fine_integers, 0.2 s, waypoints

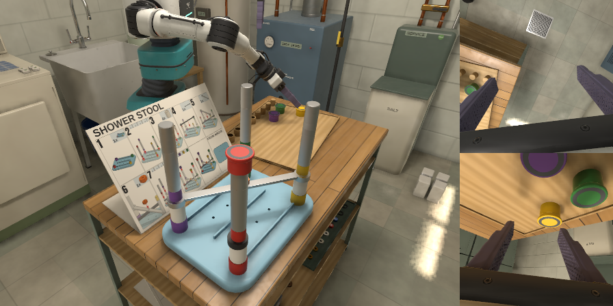R 602 -37 93, 67 19 -71, -27 96 0, 71. L 420 308 340, 0 0 -100, 0 100 0, 128. Base. Camera 504 -1269 618, -12 82 -55, 99 15 0
60250,-3669,9302,-3269,23465,1337,7109,42003,30828,34047,-19,31412,12,12800,0,0,0

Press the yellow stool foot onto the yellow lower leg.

61048,-766,6967,-3293,23432,1396,7109,41899,30790,34040,-21,31410,-1,12800,0,3,4
